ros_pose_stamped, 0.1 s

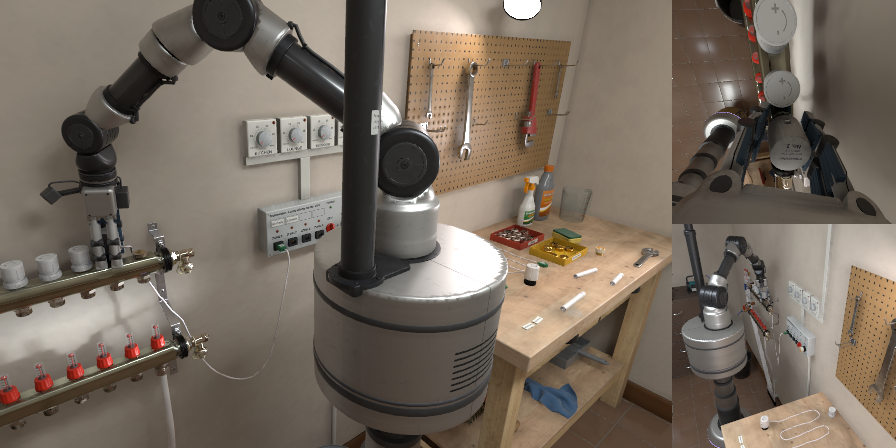R 450 406 306, 14 0 -99, 94 -31 13, 47. Camera -477 547 689, 73 -58 -36, -62 -79 2
pose: {position: {x: 0.4502, y: 0.4060, z: 0.3057}, orientation: {x: 0.808, y: 0.585, z: 0.059, w: 0.040}}
gripper: {position: 0.0474}

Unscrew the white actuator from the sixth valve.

pose: {position: {x: 0.4475, y: 0.4051, z: 0.3057}, orientation: {x: 0.844, y: 0.530, z: 0.064, w: 0.040}}
gripper: {position: 0.0470}
